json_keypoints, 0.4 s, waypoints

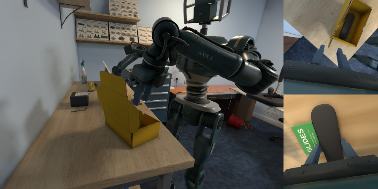R 314 -499 915, -1 -3 -100, 36 93 -3, 58. L 572 132 1122, -2 -38 -92, -98 -18 9, 36. Base. Camera 840 460 1267, -61 -74 -29, -78 62 5
{"right": {"points": [314.9, -496.3, 1034.6, 300.0, -535.7, 915.7, 328.0, -463.2, 913.6]}, "left": {"points": [573.6, 178.2, 1232.7, 544.4, 127.3, 1124.3, 599.1, 137.3, 1119.3]}, "base": [0.0, 0.0, 0.000]}

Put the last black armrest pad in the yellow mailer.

{"right": {"points": [334.8, -440.8, 1073.5, 317.5, -472.1, 953.6, 352.1, -409.6, 953.5]}, "left": {"points": [574.8, 178.2, 1232.4, 545.5, 127.3, 1124.0, 600.2, 137.4, 1118.9]}, "base": [-0.6, 0.1, 0.000]}
